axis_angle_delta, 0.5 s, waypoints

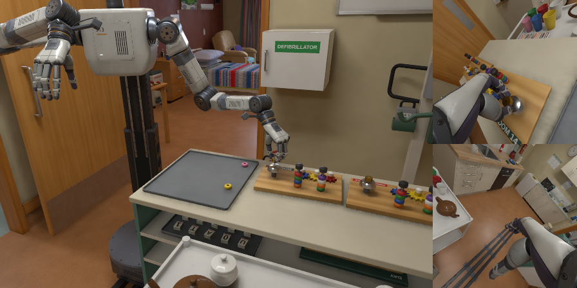R 625 21 448, 0 0 -100, 100 0 0, 96, tips 15 -12 123, 21 106 124, 4 106 125, -13 107 122, -28 104 102. L 345 659 106, 0 -1 -100, -76 -65 1, 18, tips 15 -30 124, 24 -62 125, 6 -63 125, -10 -43 56, -22 -42 51. Base. Camera 1474 485 640, -92 -5 -39, -4 100 -2

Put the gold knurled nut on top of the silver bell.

right position: 0.0 0.0 -0.1
left position: 0.0 -0.1 -0.3; rotation: 0.76 0.03 -0.65 0.1; gripper: 0.3; thumb: 0.2 -1.1 -0.3; index: -0.1 0.5 -0.2; middle: 0.0 0.6 -0.2; ring: 0.0 0.0 0.0; little: 0.0 0.0 0.0
base: 0.0 0.0 0.0
